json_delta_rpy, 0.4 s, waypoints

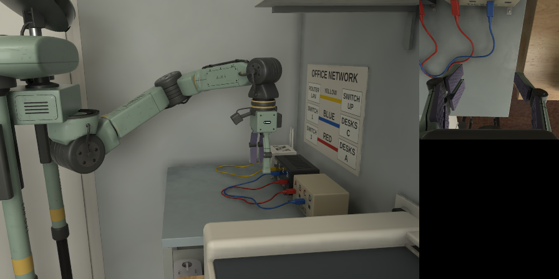R 722 -79 159, 0 0 -100, -2 -100 0, 80. Base. Camera 471 -937 441, 12 96 -23, 99 -13 -2

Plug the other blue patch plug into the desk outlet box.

{"done": true}
